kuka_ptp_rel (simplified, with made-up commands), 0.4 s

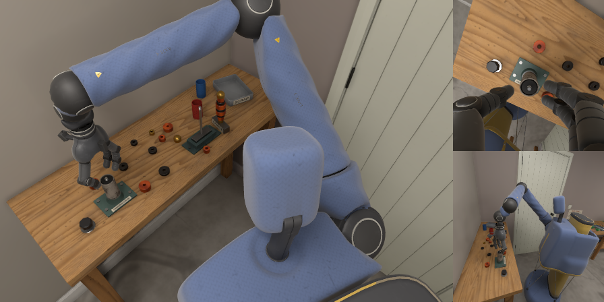R joints 134 -5 -100 100 -66 40 -118, 532 290 143, 0 1 -100, 74 -67 -1, 52, tips 0 -38 176, 15 37 177, -15 36 178. Torso joints 453. Base. Camera -118 190 881, 60 -28 -75, -41 -91 2

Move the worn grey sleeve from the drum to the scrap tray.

PTP_REL {A1 -2.55, A2 -0.25, A3 -0.95, A4 1.81, A5 1.18, A6 -3.47, A7 1.98}
